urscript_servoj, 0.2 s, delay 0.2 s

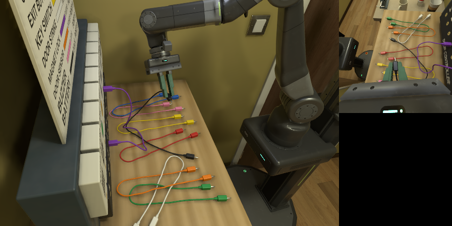R joints 20 36 67 31 95 -120, 535 -110 145, -8 58 -81, 99 13 0, 13. Torso joints 475. Camera 746 486 643, -26 -69 -68, -95 29 7
servoj([0.3517, 0.6296, 1.1768, 0.5483, 1.6496, -2.1019])
rq_move(226)
set_torso([0.475])

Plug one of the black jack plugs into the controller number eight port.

servoj([0.4500, 0.5647, 1.2988, 0.6559, 1.3017, -1.7019])
rq_move(255)
